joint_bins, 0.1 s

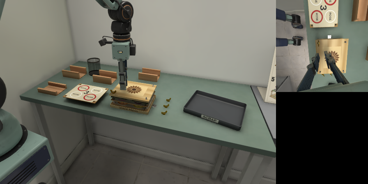R joints 1 25 -16 107 9 48 50, 485 -108 118, 1 0 -100, 94 34 1, 23. Torso joints 302. Base. Camera -114 -443 478, 79 35 -51, 41 -91 1

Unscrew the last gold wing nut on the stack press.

123 125 127 133 128 125 137 42 128 128 128 128
